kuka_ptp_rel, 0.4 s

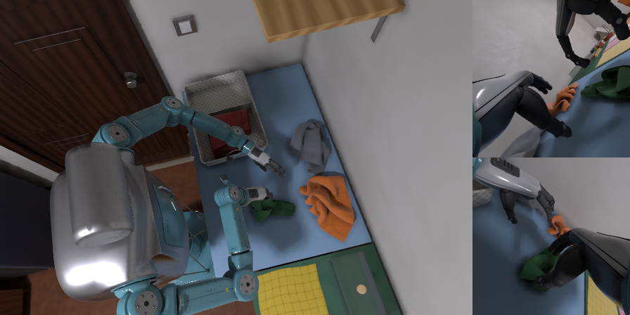R joints 56 12 -81 102 16 -96 86, 443 4 908, 0 0 -100, 100 -10 0, 60, tips 15 9 124, 21 84 126, 4 84 125. L joints 47 38 -73 75 -6 18 58, 549 94 887, 38 -52 -77, -44 63 -64, 90, tips 15 6 124, 21 -99 126, 4 -99 125. Torso joints 369. Base. Camera 358 -256 2044, 5 37 -93, 95 -32 -7

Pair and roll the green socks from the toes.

R: PTP_REL {A1 1.16, A2 0.15, A3 3.28, A4 -10.54, A5 0.90, A6 5.41, A7 -1.16}
R: GRIP(36.4)
R: SET_thumb({thumb_x 0.1, thumb_y 6.8, thumb_z 0.1})
R: SET_index({index_x 0.0, index_y -6.6, index_z 0.0})
R: SET_middle({middle_x 0.0, middle_y -6.8, middle_z 0.1})
L: PTP_REL {A1 -0.06, A2 -0.03, A3 0.03, A4 -0.03, A5 0.00, A6 0.02, A7 -0.05}
L: GRIP(90.0)
